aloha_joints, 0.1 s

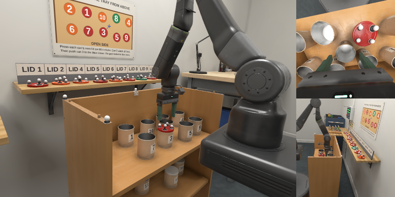R joints 3 46 106 0 28 5, 455 -88 113, 0 0 -100, 13 99 0, 86. Torso joints 386. Base. Camera -37 589 390, 66 -72 -22, -73 -68 4
[0.057, 0.808, 1.853, -0.004, 0.481, 0.080, 0.78, 0.386, 0.000, 0.000, 0.000]

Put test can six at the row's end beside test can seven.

[0.057, 0.873, 1.850, -0.005, 0.419, 0.081, 0.78, 0.386, 0.000, 0.000, 0.000]
